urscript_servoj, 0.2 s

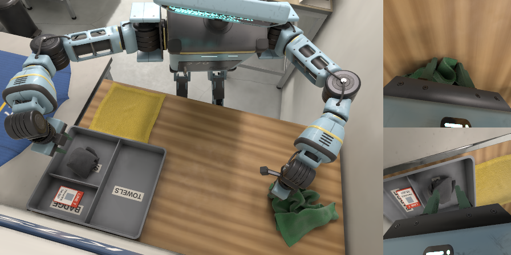R joints 133 78 -92 86 96 -106 -61, 449 -545 924, -15 4 -99, -93 32 15, 38. L joints 132 27 -116 72 -74 72 -89, 626 207 812, 0 0 -100, -78 63 0, 47. Torso joints 334. Base. Camera 802 -165 1698, -46 8 -89, 7 100 5
servoj([2.3181, 1.3536, -1.6114, 1.5063, 1.6715, -1.8578, -1.0718]) # right
rq_move(166) # right
servoj([2.2979, 0.4653, -2.0305, 1.2499, -1.2927, 1.2604, -1.5451]) # left
rq_move(146) # left
set_torso([0.334])
set_base([0.000, 0.000, 0.0000])

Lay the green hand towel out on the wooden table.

servoj([2.3268, 1.3845, -1.6041, 1.7352, 1.7060, -1.8150, -0.8719]) # right
servoj([2.2818, 0.4676, -2.0311, 1.2468, -1.2966, 1.2396, -1.5491]) # left
rq_move(169) # left
set_torso([0.337])
set_base([0.000, 0.000, -0.0002])
